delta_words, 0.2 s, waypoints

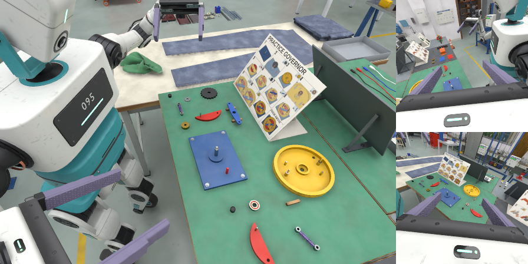R -107 349 145, 65 42 64, 72 -8 -68, 128. L -63 318 665, 0 33 -94, -100 1 1, 128. Base. Camera 735, 0 76 65, 100 0 0

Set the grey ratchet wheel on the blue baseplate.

R left 2 tipaway 0 L left 2 away 2 tipaway 0 B506500494
